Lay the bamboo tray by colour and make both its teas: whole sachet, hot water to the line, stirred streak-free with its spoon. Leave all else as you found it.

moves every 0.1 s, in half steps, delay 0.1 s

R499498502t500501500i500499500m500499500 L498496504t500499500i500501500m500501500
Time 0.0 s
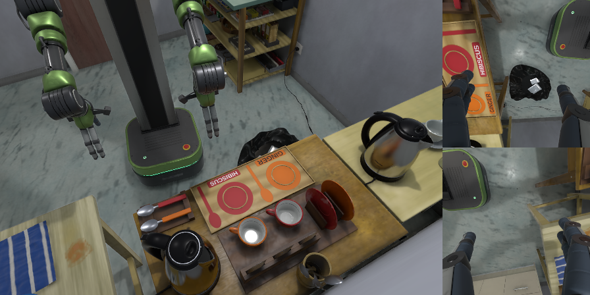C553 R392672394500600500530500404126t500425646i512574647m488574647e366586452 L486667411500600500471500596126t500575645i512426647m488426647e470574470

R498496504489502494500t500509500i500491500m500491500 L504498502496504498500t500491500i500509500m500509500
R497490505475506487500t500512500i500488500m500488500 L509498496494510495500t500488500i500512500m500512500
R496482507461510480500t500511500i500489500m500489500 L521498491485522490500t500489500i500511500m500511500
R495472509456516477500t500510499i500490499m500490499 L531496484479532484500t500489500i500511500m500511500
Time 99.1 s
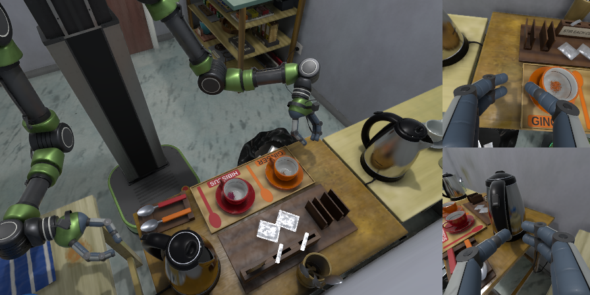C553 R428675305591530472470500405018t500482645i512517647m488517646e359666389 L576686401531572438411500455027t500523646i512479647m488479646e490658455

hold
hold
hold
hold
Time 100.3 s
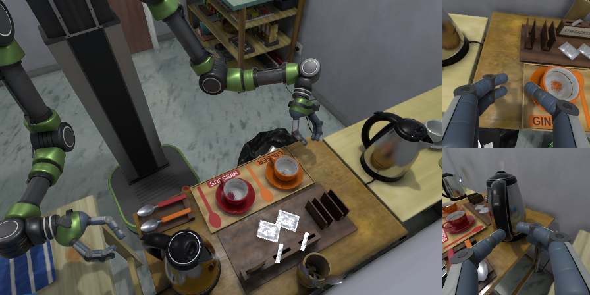C553 R428675305591530471470500405031t500468646i512504642m488528647e359666389 L576686401531572438411500455027t500523646i512479647m488479646e490658455

Rt500468494i500489490m500523498
Rt500470491i500492491m500519498
Rt500477493i500495492m500513499
Rt500484495i500497493m500509500
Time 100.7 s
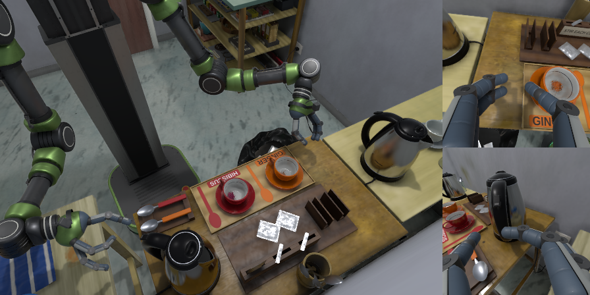C553 R428675305591530471470500405076t500429643i512488630m488556648e359666389 L576686401531572438411500455027t500523646i512479647m488479646e490658455

Rt500487495m500508500
Rt500488494m500508500
Rt500487492m500508499
Rt500489492m500508498
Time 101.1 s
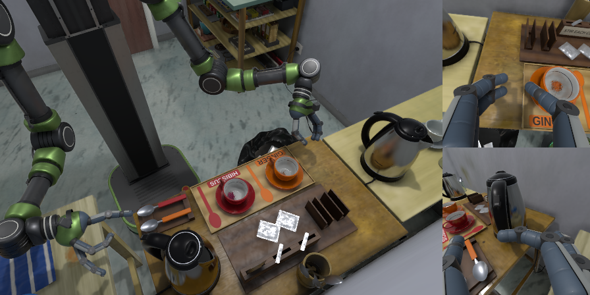C553 R428675305591530471470500405100t500409636i512485623m488568648e359666389 L576686401531572438411500455027t500523646i512479647m488479646e490658455

hold
hold
R513502495
R529506489499500499500
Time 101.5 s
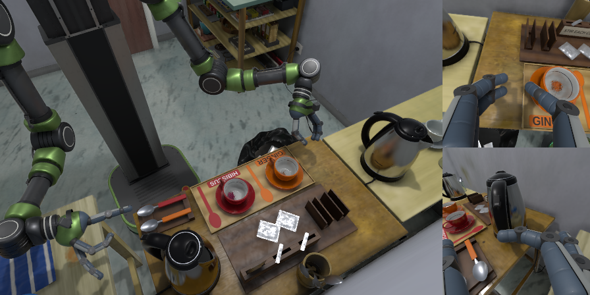C553 R428675305591530471470500405114t500399629i512485623m488575646e359666389 L576686401531572438411500455027t500523646i512479647m488479646e490658455

R553514478497500492500
R568524471495500487500
R581530463494498480500
R585534459494498478500
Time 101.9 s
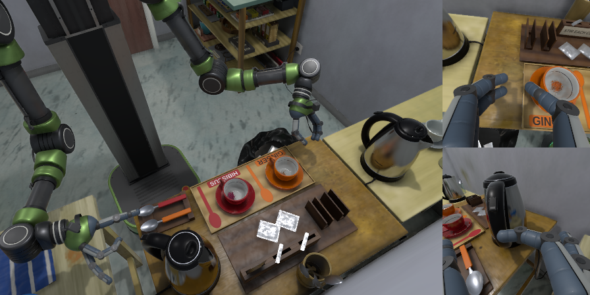C553 R435677302592526471470500405115t500398629i512485623m488576646e361666386 L576686401531572438411500455027t500523646i512479647m488479646e490658455

R581532469492496476500
R573526483494496478500
R562516506494496478500
R555508524494494478500
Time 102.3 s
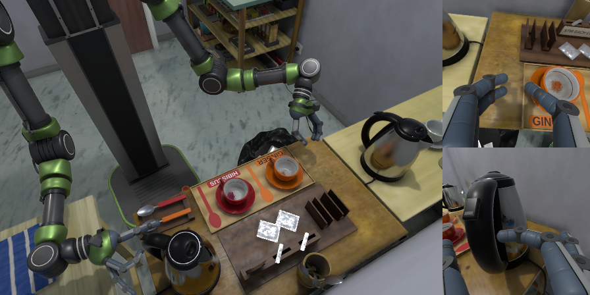C553 R449682297595513472472500404115t500398628i512485623m488576646e365664377 L576686401531572438411500455027t500523646i512479647m488479646e490658455

R544498533493492472500
R532490536490492466500
R522484529492492462500
R519480526490494461500
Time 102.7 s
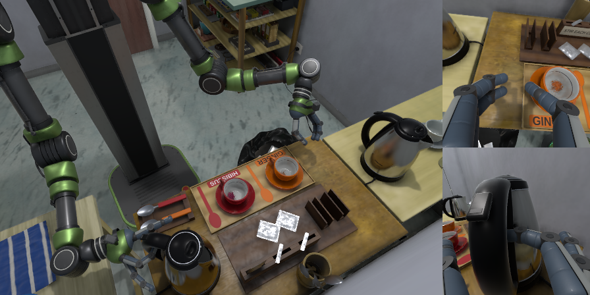C553 R458682301597497476476500403115t500398628i512485623m488576646e368663375 L576686401531572438411500455027t500523646i512479647m488479646e490658455

R516478521492494462500
R518478519492494465500
R516480515493494469500
R515482511495496473500
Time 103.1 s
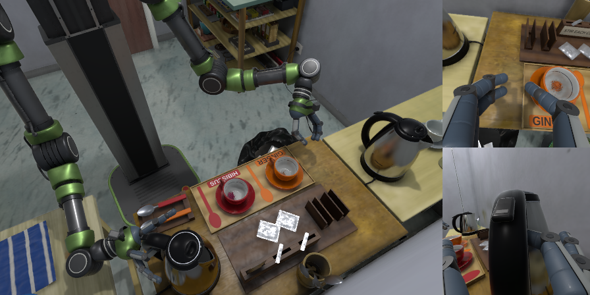C553 R461678305595475480480500402115t500398628i512485623m488576646e371661372 L576686401531572438411500455027t500523646i512479647m488479646e490658455

R509488508498498482500
hold
hold
Ri500500501
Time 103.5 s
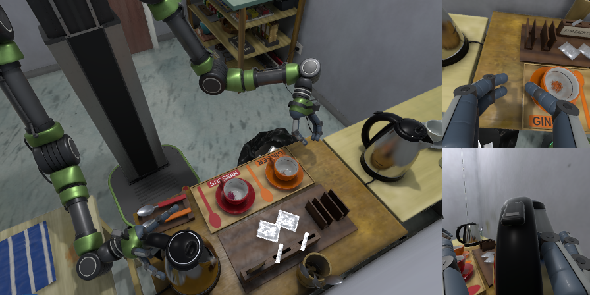C553 R463676306591463482481500402115t500398628i512485622m488576646e373660369 L576686401531572438411500455027t500523646i512479647m488479646e490658455

hold
hold
Rt500513510m500497501
Rt500526517
Rt500519512m500497501
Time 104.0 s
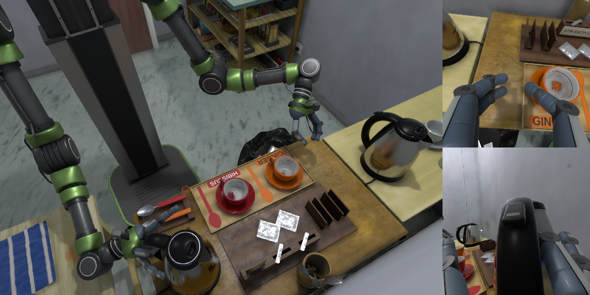C553 R463676306591463482481501402109t500404633i512485623m488575646e374660369 L576686401531572438411500455027t500523646i512479647m488479646e490658455

Rt500525512
Rt500528509i500496491
Rt500527507i500493488
Rt500520503i500494490
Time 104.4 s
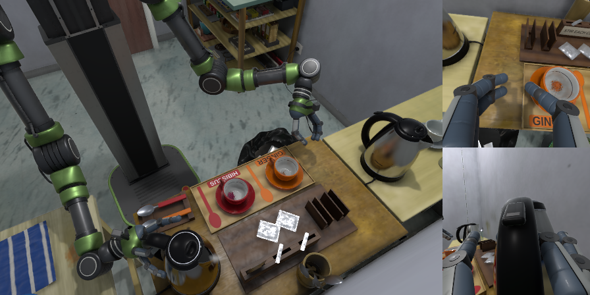C553 R463676306591463482481501402074t500437649i512483619m488573647e374660369 L576686401531572438411500455027t500523646i512479647m488479646e490658455

Rt500515500
Rt500514498
Rt500513497
Rt500513496i500499498
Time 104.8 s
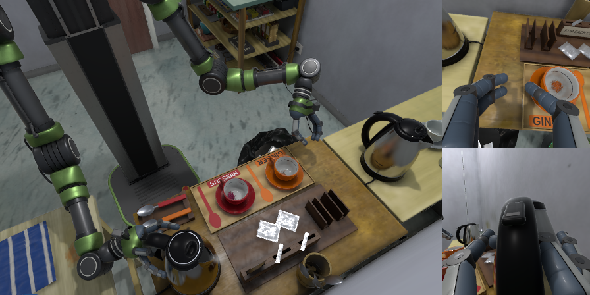C553 R463676306591463482481501402051t500457650i512478612m488573647e374660369 L576686401531572438411500455027t500523646i512479647m488479646e490658455

Rt500510496i500498495
Ri500498494
Ri500498494
Rt500519500i500498494m500494500
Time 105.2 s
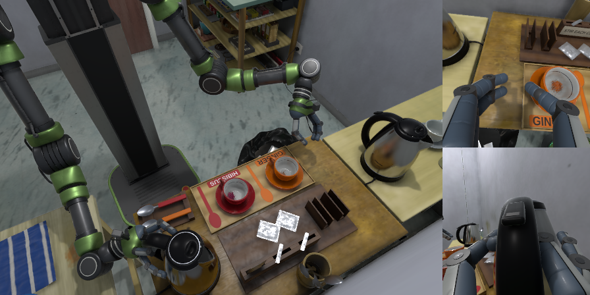C553 R463676306591463482481501402039t500469645i512477608m488573647e374660369 L576686401531572438411500455027t500523646i512479647m488479646e490658455

Rt500521498i500498496m500482504
Rt500522498m500482504
Rt500524494m500481503
Rt500525491m500474503
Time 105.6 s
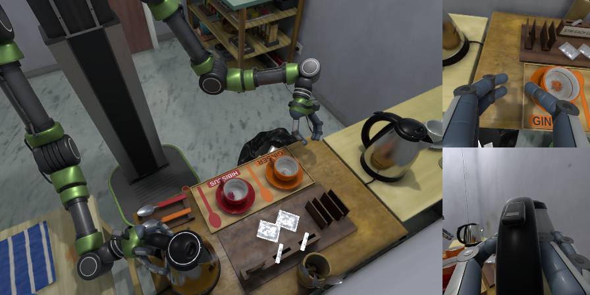C553 R463676307591463483482501402022t500482647i512476605m488566648e374660369 L576686401531572438411500455027t500523646i512479647m488479646e490658455

Rt500526489
Rt500523490m500472504
Ri500497496
hold
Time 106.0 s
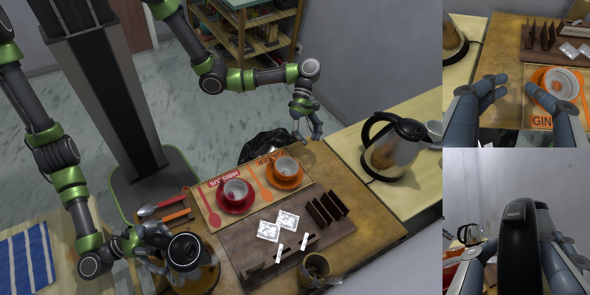C553 R463676307591462483482500402019t500486646i512477606m488567648e374660368 L576686401531572438411500455027t500523646i512479647m488479646e490658455

hold
hold
R497494500496500496500
R497488500494500492500
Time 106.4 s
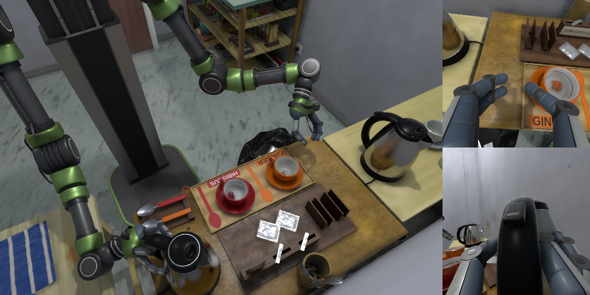C553 R463676307591462483482500402019t500486646i512477606m488567648e374660368 L576686401531572438411500455027t500523646i512479647m488479646e490658455

R497484500494500486500
R497478500492500485500
R496470502492498485500
R495458506494498489500
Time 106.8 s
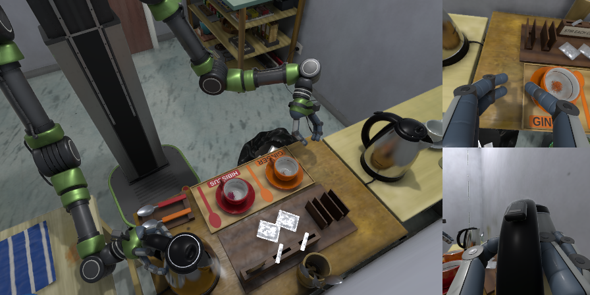C553 R463674306588455485482498402016t500489645i512478607m488566648e375659366 L576686401531572438411500455027t500523646i512479647m488479646e490658455

R492442514495500490500
R488432530497504494500m500478503
R478432564496508496500
R465442599497512497500
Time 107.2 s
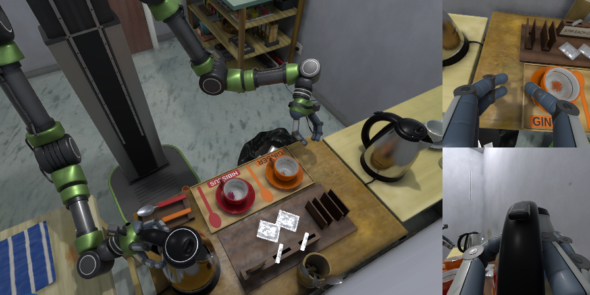C553 R462667309587453485481498402015t500490645i512479607m488564649e373661370 L576686401531572438411500455027t500523646i512479647m488479646e490658455

R455452627497514497500m499479503
R452458644497516497500i500494494m499479503
R464460653499514499500
R481460655499514501500
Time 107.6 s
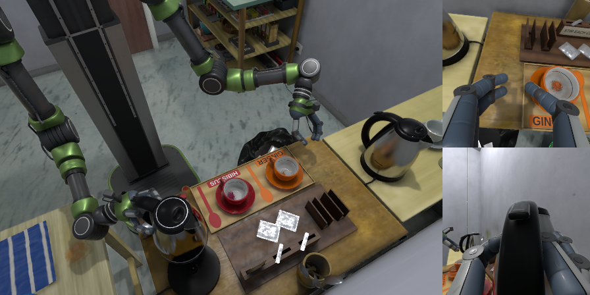C553 R455661329586455477473497404015t500490645i512479608m488564648e361667395 L576686401531572438411500455027t500523646i512479647m488479646e490658455

R509462654502510504500
R533464649503508508500
R554466644505506513500
R567466639505504515500
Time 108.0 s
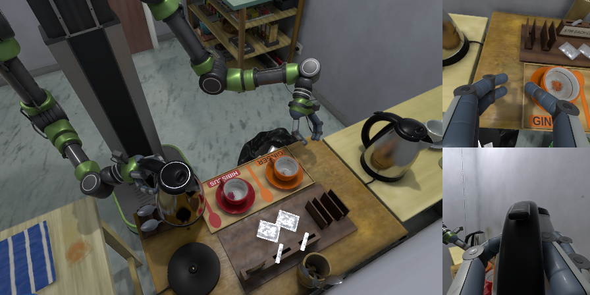C553 R457656355587461469466499406015t500490645i512479608m488564648e345665415 L576686401531572438411500455027t500523646i512479647m488479646e490658455

R574466638505502515500
R577466638505502515500
R582470637506502517500
R585472632508502518500
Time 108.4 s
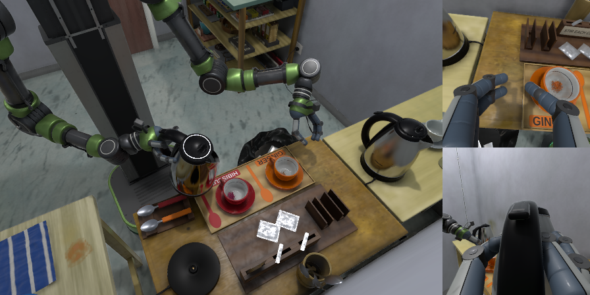C553 R470653377590473465464500407015t500490645i512479608m488564648e333663411 L576686401531572438411500455027t500523646i512479647m488479646e490658455

R587478612509502520500
R585484588509502520500
R587488568511502521500
R596496549512502522500
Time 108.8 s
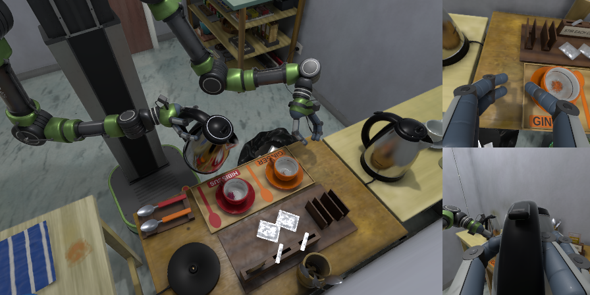C553 R484652395592488462462502408015t500490645i512479608m488564649e338665401 L576686401531572438411500455027t500523646i512479647m488479646e490658455

R606506533516504526500
R620516521519506532500
R632524514521506536500
R638526508521506539500
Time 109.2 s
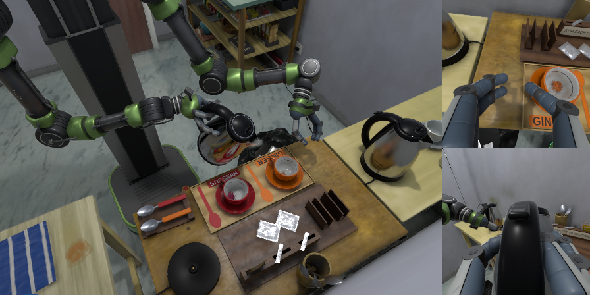C553 R502655401591507460460505409015t500490645i512479608m488564649e356667400 L576686401531572438411500455027t500523646i512479647m488479646e490658455

R632526506521504539500
R609520503518504533500
R582512503515504525500
R551504501509502517500
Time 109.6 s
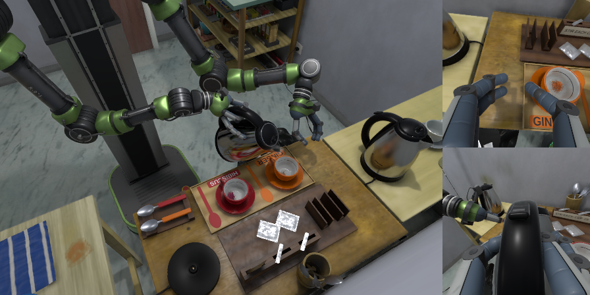C553 R524662402586530460456507411015t500490645i512479608m488564649e381664402 L577686401531572438411500455027t500523646i512479647m488479646e490658455

R524496501
hold
hold
R497490500500500503500
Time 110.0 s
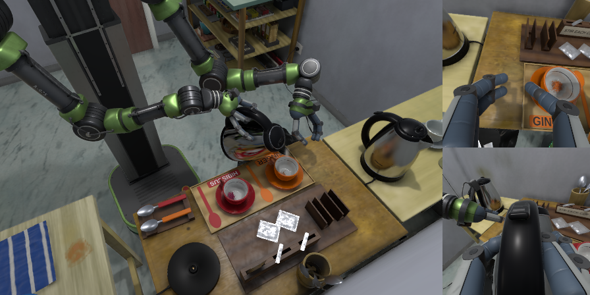C553 R529663402585536460455508411015t500490645i512479608m488564649e388662403 L576686401531572438411500455027t500523646i512479647m488479646e490658455

hold
hold
R500504503503494508500
R503514503506490511500
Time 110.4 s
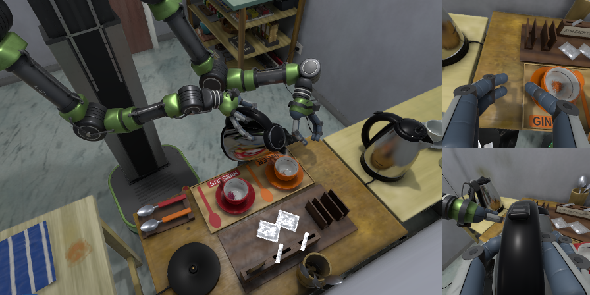C553 R529663402584536460455508411015t500490645i512479608m488564649e389661403 L577686401531572438411500455027t500523646i512479647m488479646e490658455

R504520501508490515500
R504514498508494515500
R501506499
R499498499504500507500
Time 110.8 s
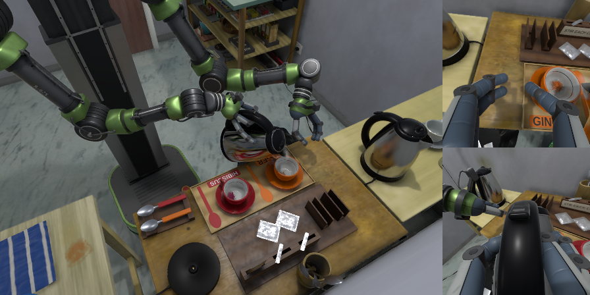C553 R530667402583543466459508409015t500490645i512479608m488564649e391661402 L577686401531572438411500455027t500523646i512479647m488479646e490658455

hold
hold
hold
hold
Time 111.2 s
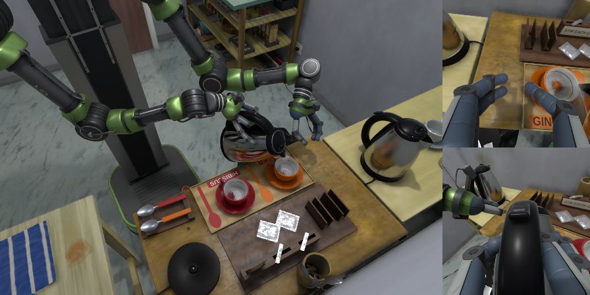C553 R531668402583544466458509409015t500490645i512479608m488564649e392660402 L576686401531572438411500455027t500523646i512479647m488479646e490658455

L496496502
hold
hold
hold
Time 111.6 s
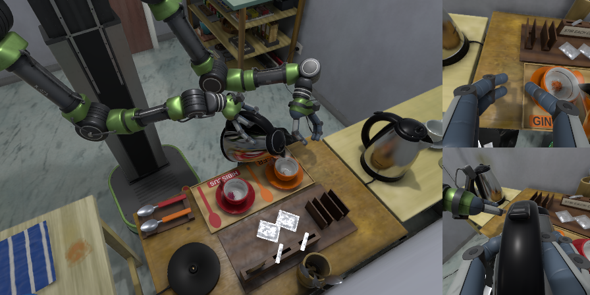C553 R531668402583544466458509409015t500490645i512479608m488564649e392660402 L576686401531572438411500455027t500523646i512479647m488479646e490658455

R497494500502500507500
R501496499505500510500
R504498496506500514500
R504500496507500512500
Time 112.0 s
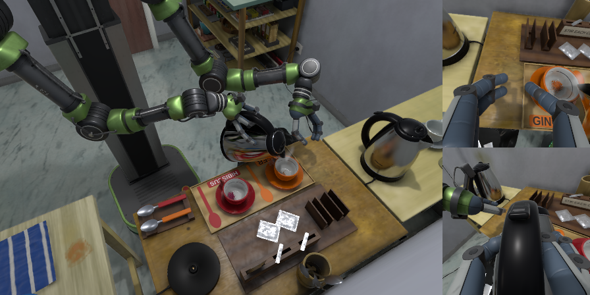C553 R531668402582547467458509410015t500490645i512479608m488564649e392660402 L576686401531572438411500455027t500523646i512479647m488479646e490658455

hold
hold
R496492502502500504500
hold
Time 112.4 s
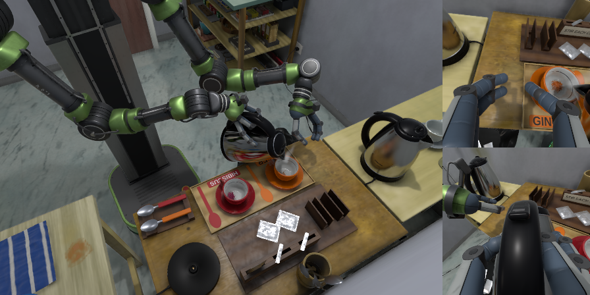C553 R532669401580550468458510410015t500490645i512479608m488564649e394659401 L576686401531572438411500455027t500523646i512479647m488479646e490658455

hold
hold
R496492502502500504500
R497494500503500506500
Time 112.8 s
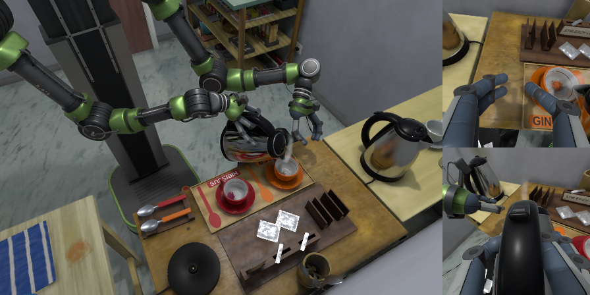C553 R532669401580551468458510410015t500490645i512479608m488564649e395659401 L576686401531572438411500455027t500523646i512479647m488479646e490658455

R499494499503500508500
R499492499503500508500
hold
hold
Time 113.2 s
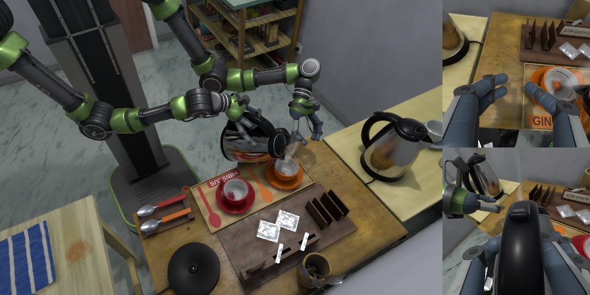C553 R533669401579553469458510410015t500490645i512479608m488564649e396659401 L576686401531572438411500455027t500523646i512479647m488479646e490658455

hold
hold
hold
hold
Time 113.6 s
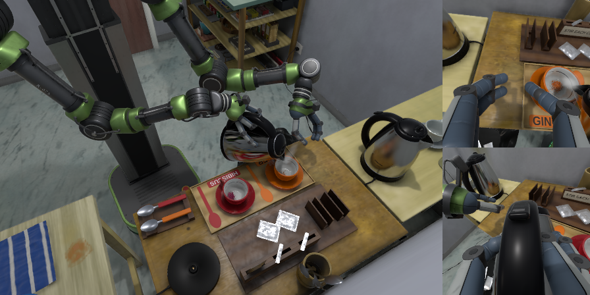C553 R533669401579553469457510410015t500490645i512479608m488564649e396659401 L576686401531572438411500455027t500523646i512479647m488479646e490658455

hold
hold
hold
R494490500502500504500
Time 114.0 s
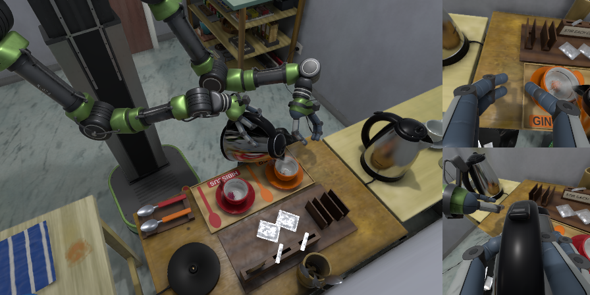C553 R533669401579553469457510410015t500490645i512479608m488564649e396659401 L576686401531572438411500455027t500523646i512479647m488479646e490658455

R497490500503500506500
R497488500504500507500
R499488499504500507500
R497490500
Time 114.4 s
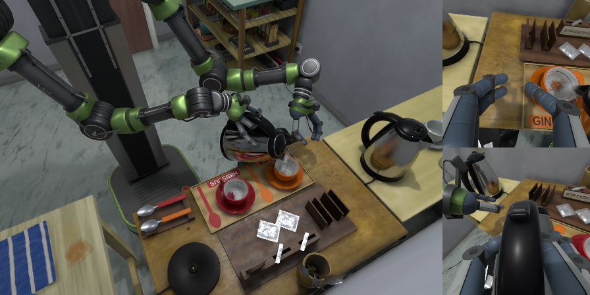C553 R533669401578555469457510410015t500490645i512479608m488564648e396658401 L576686401531572438411500455027t500523646i512479647m488479646e490658455

hold
hold
hold
hold
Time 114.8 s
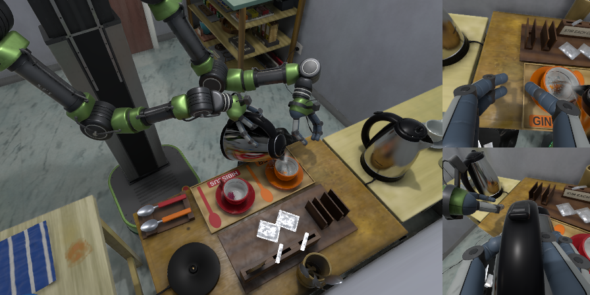C553 R533669400578555470457511410015t500490645i512479608m488564648e397658401 L576686401531572438411500455027t500523646i512479647m488479646e490658455

R497490500500500506500
R497490500502500507500
R499490499503500508500
R499490499
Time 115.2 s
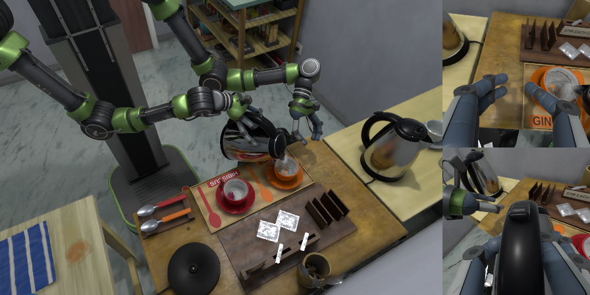C553 R533669400577556470457510410015t500490645i512479608m488564648e398658401 L576686401531572438411500455027t500523646i512479647m488479646e490658455

R497492500503500506500
R496492502
hold
hold
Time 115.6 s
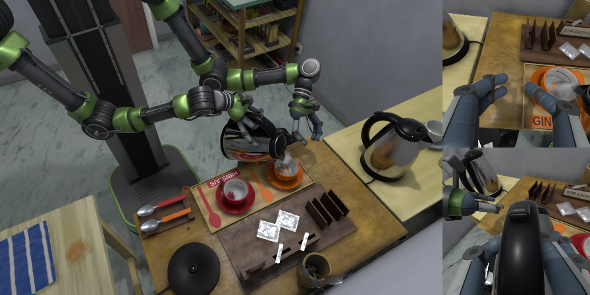C553 R534669400576557470457511410015t500490645i512479608m488564648e398658401 L576686401531572438411500455027t500523646i512479647m488479646e490658455

R496492502502500504500
hold
R497490500503500506500
R497490500
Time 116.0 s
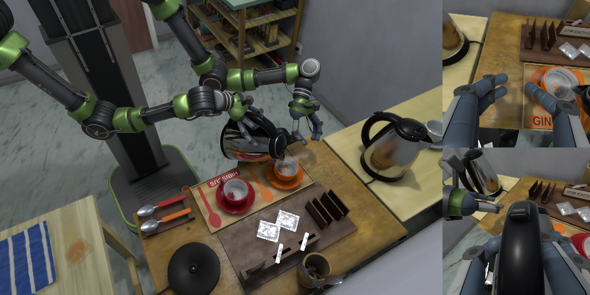C553 R534669400576558470457511410015t500490645i512479608m488564648e399657401 L576686401531572438411500455027t500523646i512479647m488479646e490658455

R497490500503500506500
hold
hold
hold
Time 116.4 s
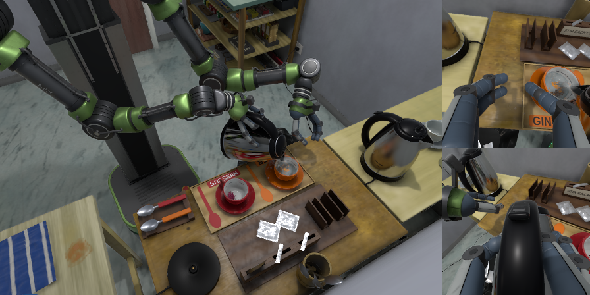C553 R534669400576559471457511411015t500490645i512479608m488564648e399657401 L576686401531572438411500455027t500523646i512479647m488479646e490658455

hold
hold
hold
hold
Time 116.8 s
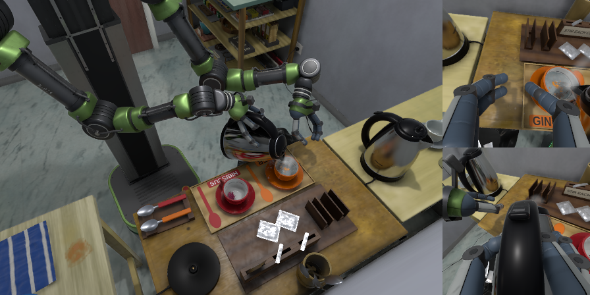C553 R534669400576559471457511411015t500490645i512479608m488564648e399657401 L576686401531572438411500455027t500523646i512479647m488479646e490658455

hold
hold
hold
hold
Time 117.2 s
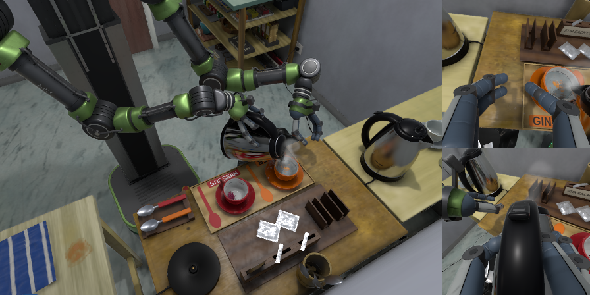C553 R534669400576559471457511411015t500490645i512479608m488564648e399657401 L576686401531572438411500455027t500523646i512479647m488479646e490658455

hold
hold
hold
hold
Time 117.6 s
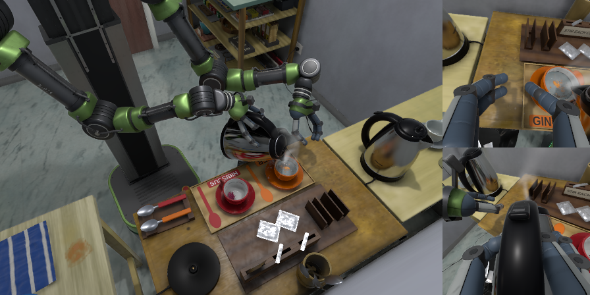C553 R534669400576559471457511411015t500490645i512479608m488564648e399657401 L576686401531572438411500455027t500523646i512479647m488479646e490658455

R490494505497500497500
R483496509493500493500
R481496512490500488500
R479492511490500488500
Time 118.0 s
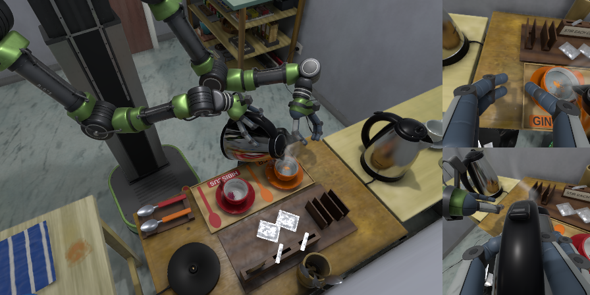C553 R533669400578555469457510410015t500490645i512479608m488564648e398658401 L576686401531572438411500455027t500523646i512479647m488479646e490658455

hold
R490490505
hold
hold
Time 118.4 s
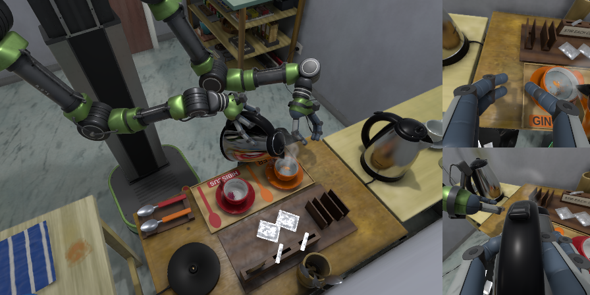C553 R531668401581549467458509410015t500490645i512479608m488564648e394660402 L576686401531572438411500455027t500523646i512479647m488479646e490658455

hold
hold
R492492500
R479490496500500500500
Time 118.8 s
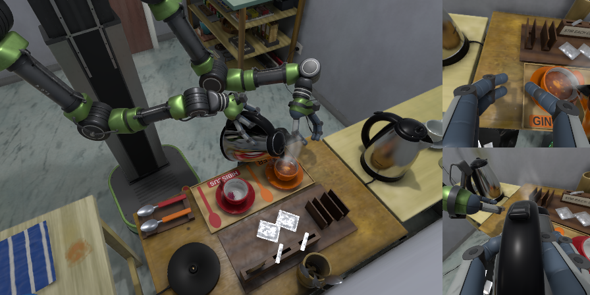C553 R531668401581549467458509410015t500490645i512479608m488564648e394660402 L576686401531572438411500455027t500523646i512479647m488479646e490658455

R460488493499500499500 L493496499
R430484484497500497500 L481496494
R406482475496502496500 L464494486500502500500
R387484463 L438494472500504500500
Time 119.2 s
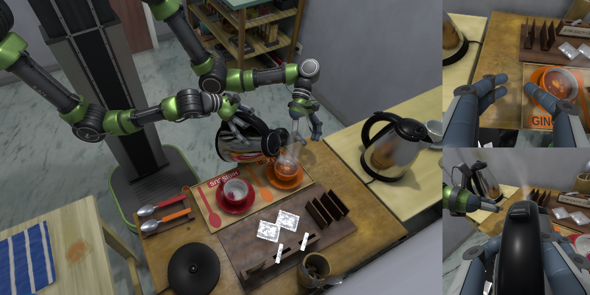C553 R525667400582547467458509410015t500490645i512479608m488564649e389662401 L575686401531572438411500455027t500523646i512479647m488479646e489658455

R381486454497504500500 L412494459500506500500
R379490447499506501500 L392496448499508499500
R382494444502508504500 L381496443499508499500
R388500439504506507500 L373496439499508499500
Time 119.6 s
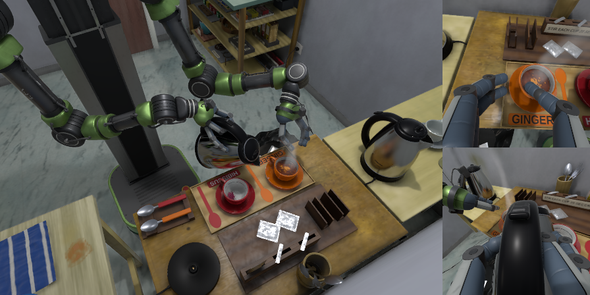C553 R506666392582545464456509411015t500490645i512479608m488564648e371666400 L561685394529572437409500458027t500523646i512479647m488479646e480662454

R399502435505504510500 L372496438500508500500
R419504443506502511500 L379496442500508500500
R440504455506502511500 L391496447500508500500
R467502474 L412496459
